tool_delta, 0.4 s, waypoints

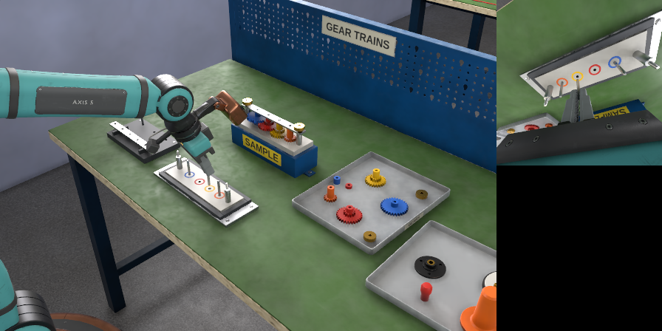R -131 753 1096, 27 95 17, -52 0 85, 4. Camera 834, -3 56 83, 100 5 0

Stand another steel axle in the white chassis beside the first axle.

R502500506500500500496
